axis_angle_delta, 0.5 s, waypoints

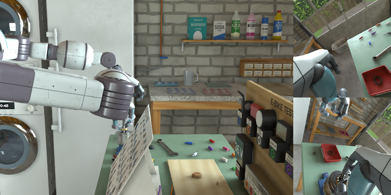R 582 465 113, 0 -1 -100, 81 59 0, 17, tips 24 32 134, 26 82 136, 9 55 79. L 655 737 172, 0 0 -100, -100 -2 0, 28, tips 24 -25 133, 24 -92 135, 9 -55 92. Base. Camera 389 -1052 584, 19 96 -21, 98 -19 1

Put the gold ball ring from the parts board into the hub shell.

right position: 0.0 0.0 -0.8; rotation: 0.36 -0.93 0.03 0.2; gripper: 0.1; thumb: 0.0 0.6 -0.3; index: 0.1 -0.7 -0.3; middle: 0.0 0.0 0.1
left position: 0.1 -0.1 0.0; gripper: 2.8; thumb: 0.0 0.0 0.0; index: 0.0 0.1 0.0; middle: 0.0 0.0 0.0
base: 0.0 0.0 -0.1
